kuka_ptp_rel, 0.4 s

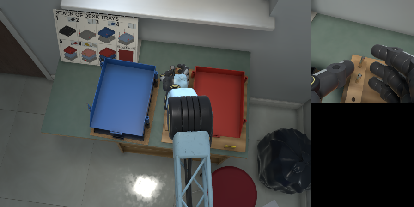R joints -14 73 0 87 10 -31 77, 941 197 141, 77 10 -63, 22 -97 11, 24, tips 0 -25 175, 30 22 178, 0 23 178, -30 23 178. Torso joints 752. Camera 283 157 1522, 33 7 -94, 21 -98 0

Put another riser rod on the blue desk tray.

PTP_REL {A1 -0.17, A2 1.82, A3 0.00, A4 -1.55, A5 0.99, A6 -0.05, A7 -0.34}
GRIP(24.6)
